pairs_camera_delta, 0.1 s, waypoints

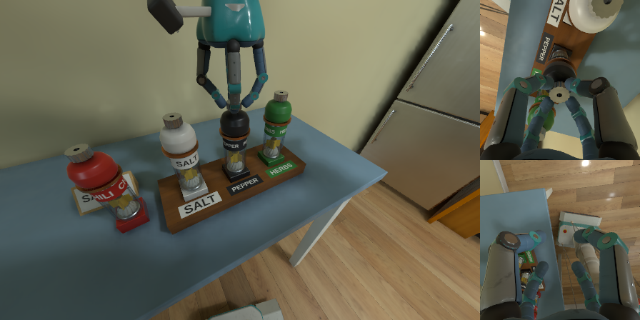R 355 -147 166, 0 75 66, -40 60 -69, 49, tips 0 -31 123, 32 0 123, 0 32 123, -32 0 123. L -11 -98 262, 1 74 67, -99 7 -7, 24, tips 0 18 123, 19 0 123, 0 -20 123, -19 0 123. Base. Head -13 42. Camera 1126, 0 -74 -67

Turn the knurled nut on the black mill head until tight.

R: position x=+0 y=+0 z=+0 grip=-1 thumb thumb_x=+0 thumb_y=+0 thumb_z=+0 index index_x=+0 index_y=+0 index_z=+0 middle middle_x=+0 middle_y=+0 middle_z=+0 ring ring_x=+0 ring_y=+0 ring_z=+0 | L: position x=+0 y=+0 z=+0 rotation rx=-0.1 ry=+12.7 rz=+11.4 grip=-17 thumb thumb_x=+0 thumb_y=-3 thumb_z=+0 index index_x=-5 index_y=+0 index_z=-1 middle middle_x=+0 middle_y=+3 middle_z=+0 ring ring_x=+5 ring_y=+0 ring_z=-1 | base forward=+0 left=+0 turn_left=+0.0 | head pan=+0.0 tilt=-0.2
